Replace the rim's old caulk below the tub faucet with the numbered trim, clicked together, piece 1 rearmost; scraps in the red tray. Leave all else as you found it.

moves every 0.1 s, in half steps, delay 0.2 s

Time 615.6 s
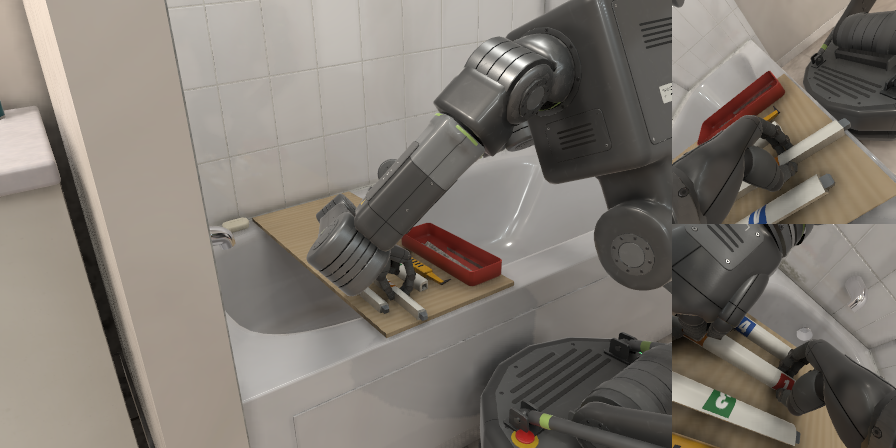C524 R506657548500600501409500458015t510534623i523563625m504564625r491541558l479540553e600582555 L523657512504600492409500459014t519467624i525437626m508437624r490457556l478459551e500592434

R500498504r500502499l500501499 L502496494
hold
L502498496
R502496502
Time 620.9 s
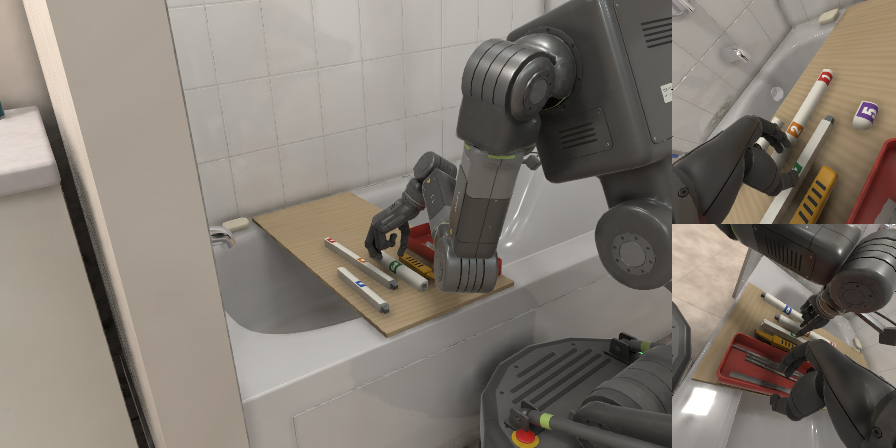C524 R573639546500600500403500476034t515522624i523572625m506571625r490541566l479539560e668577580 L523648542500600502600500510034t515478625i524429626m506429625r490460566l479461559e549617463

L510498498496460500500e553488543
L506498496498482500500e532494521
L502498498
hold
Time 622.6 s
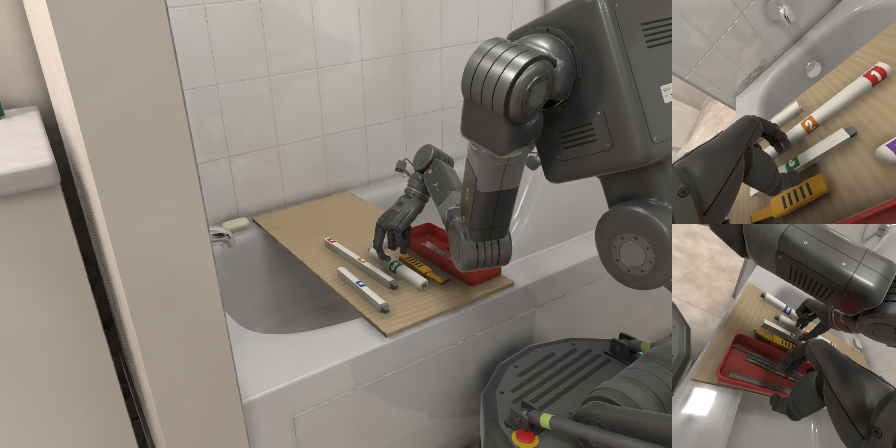C524 R573639546500600500403500476034t515522624i523572625m506571625r490541566l479539560e668577580 L525648542500600500588500548034t515478625i524429626m506429625r490460566l479461559e558614477

hold
hold
hold
L498498498
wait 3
L502506500
L502516500t500497500i500505499m500502500e490500498
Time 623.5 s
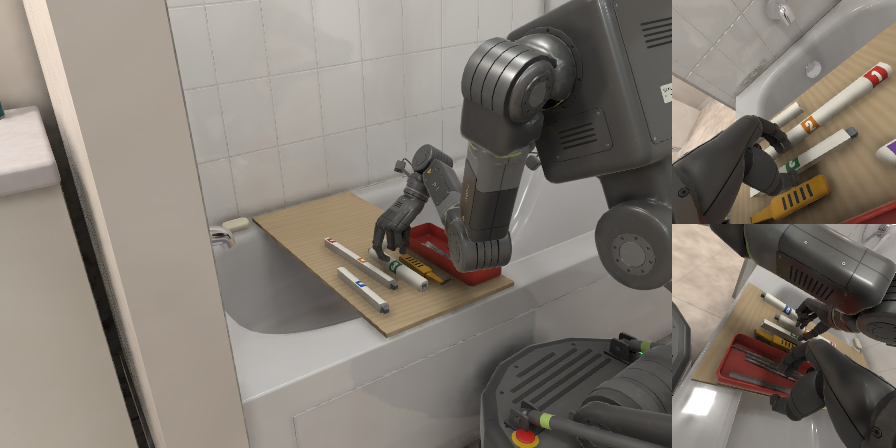C524 R573639546500600500403500476034t515522624i523572625m506571625r490541566l479539560e668577580 L525648541500600500588500548034t515478625i524429626m506429625r490460566l479461559e558614476

L502532500t500495500i500507499m500504500e480502496
L500542498t500495500m500504500e474502493
L500538498t500495500i500504500m500504500e478500496
L500524498t500495500i500504500m500504500e482498498
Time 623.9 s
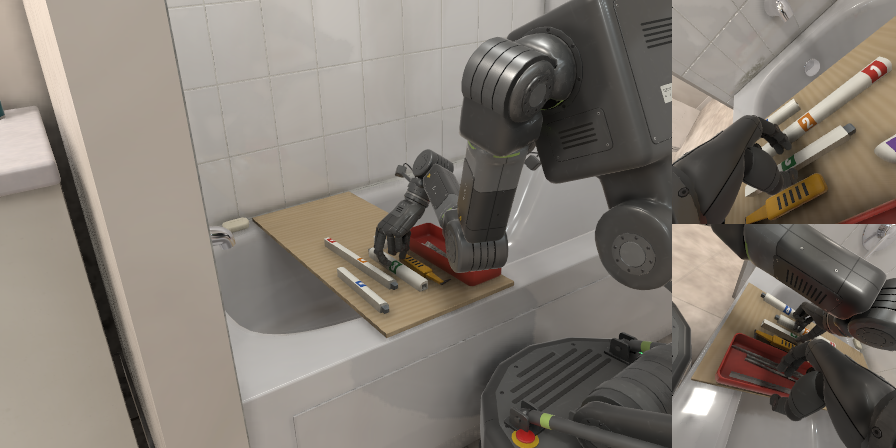C524 R573639546500600500403500476034t515522624i523572625m506571625r490541566l479539560e668577580 L525652542500600500588500548026t515474625i524434625m506432625r490460566l479461559e556614476

Lt500495500i500504500m500504500e490498500
Lt500501500i500499500m500504500
L500500498m500505500
Lt500492498i499504499m500502499
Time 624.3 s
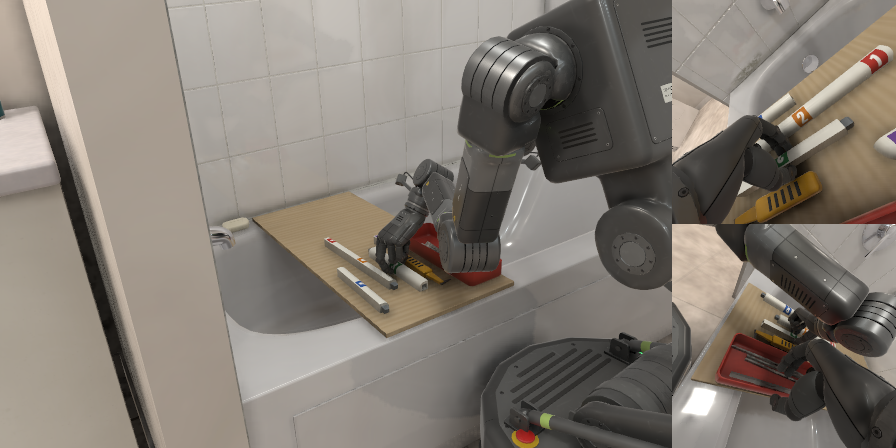C524 R573639546500600500403500476034t515522624i523572625m506571625r490541566l479539560e668577580 L525656542500600500588500548019t515471625i524437625m506436625r490460566l479461559e553614475

Lt501484495i499508498m500504497r500500497l500500497
Lt502478493i499510497m500507496
L500492500t502480494r500500497
L500482498r500500497l501499498e488498502
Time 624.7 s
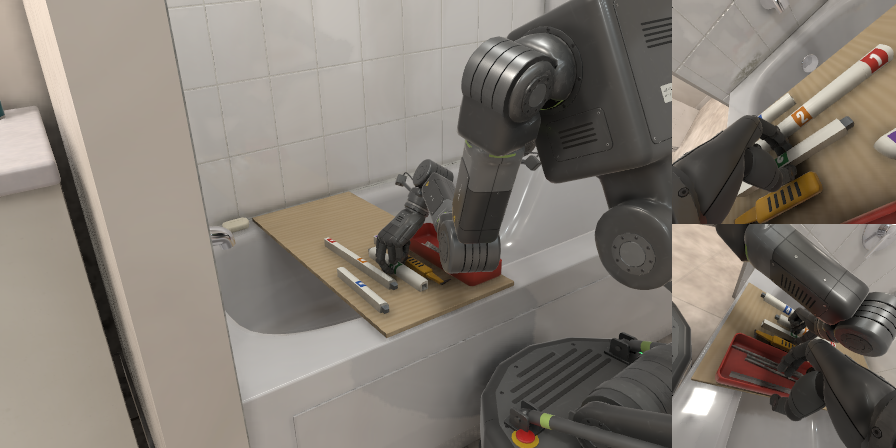C524 R573639546500600500403500476034t515522624i523572625m506571625r490541566l479539560e668577580 L525657542500600500588500548017t515470624i523437625m506437625r490460564l479461558e553614475

L500456500t501482494r500500497l501499498e506498506
L500438498502504500500r500500497l501499498e536500507
R500498498 L504434490502516500500r500500497l500500498e540506493
L504448478500534500500e507514464
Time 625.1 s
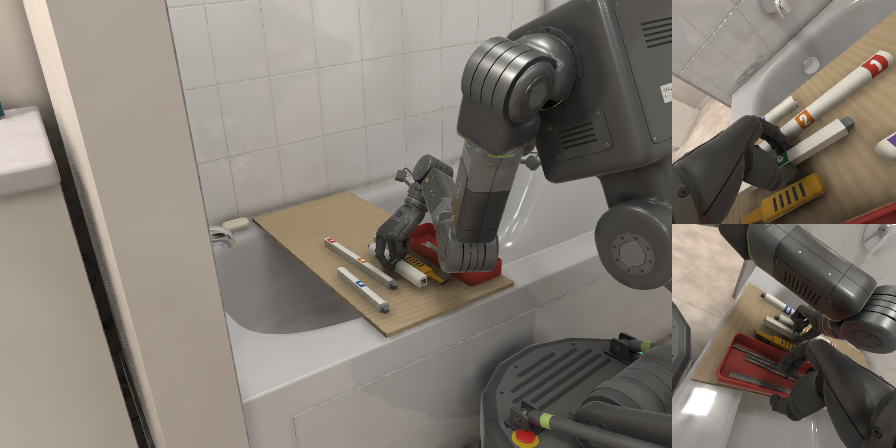C524 R573639546500600500403500476034t515522624i523572625m506571625r490541566l479539560e668577580 L525652542500600500588500548016t515469624i524437625m507437624r490460561l479460555e552614475

L507470464500560502500t502482494r500499497l500500498e454520421
L511488452502584500500e428520382
L517500440502604500500e417512352
R498498496 L519500434502614498500r499499499l500499499e423500338
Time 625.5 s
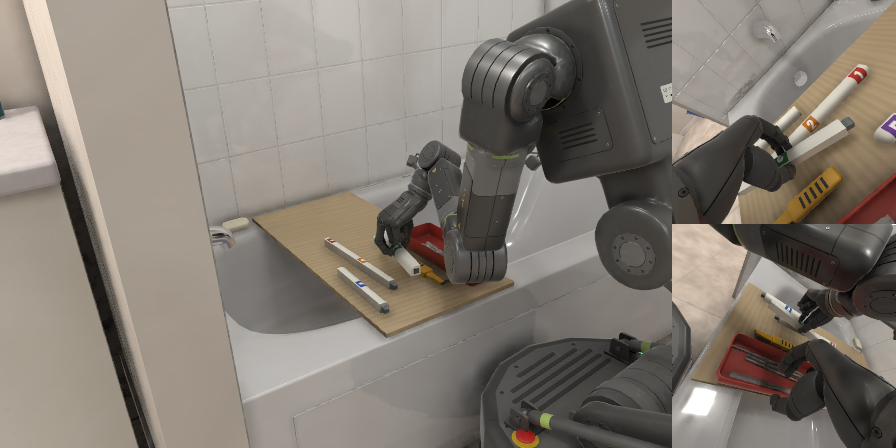C524 R573639546500600500403500476034t515522624i523572625m506571625r490541566l479539560e668577580 L526644537500600501597500523016t515469624i524437625m507437625r491459558l479460553e554616469

R486500496500496500500 L519498434502616498500e413478338
R468502491500490500500 L519498434504618498500e395452344
R440508485500478500500 L519498434504618498500r500498499e373422357
R414512476500470500500 L519500434502618496500e361394375
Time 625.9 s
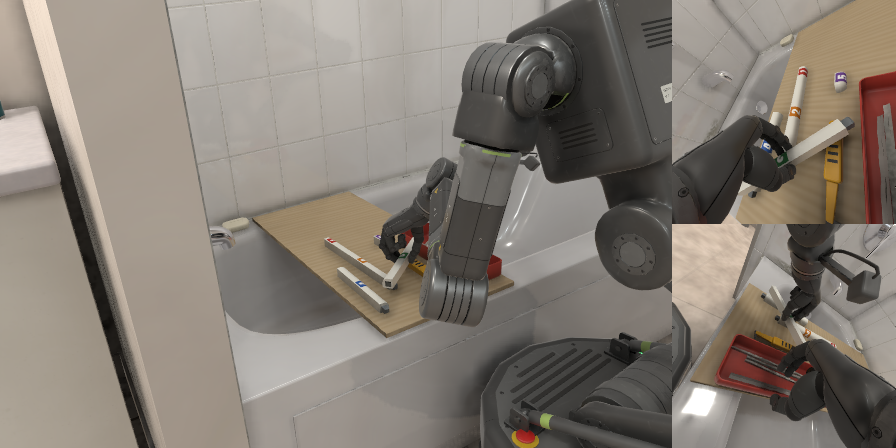C524 R572639546500600500403500475034t515522624i523572625m506571625r490541566l479539560e667577580 L530644526501600501587500452016t515469624i524437625m507437625r490458556l478459552e539616440

R393514472500466502500 L517498436502618496500e358372405
R379514467500466502500 L517498436502618494500e361358435
R377518467500474500500 L517498436500616494500e377358467
R377514467500484502500 L515496438500612496500e396368496
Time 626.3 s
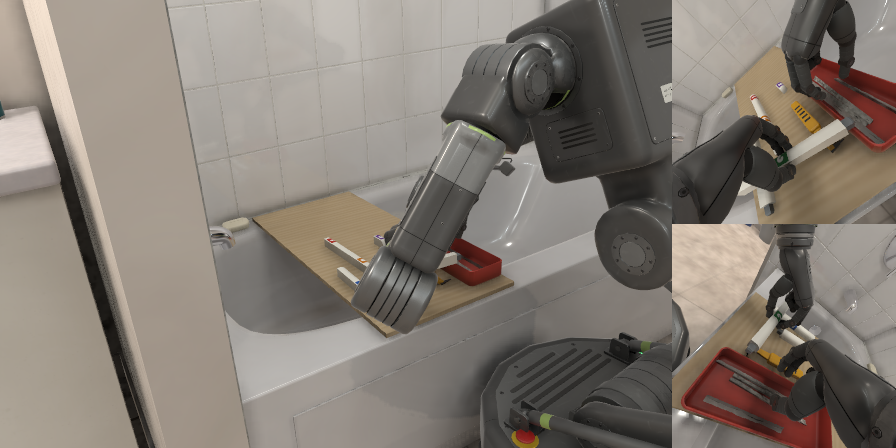C524 R555642542500600500410500457034t515522624i523572625m506571625r490541566l479539560e650578581 L534644513503600501528500404016t515469624i524437625m507437625r490457556l478458551e514598417

R387514470500492502500 L513496444500604496500e422392512
R395512472 L511498448500598496500e444424521
R406510476 L511496454500590496500
R418510478 L511498458500584496500
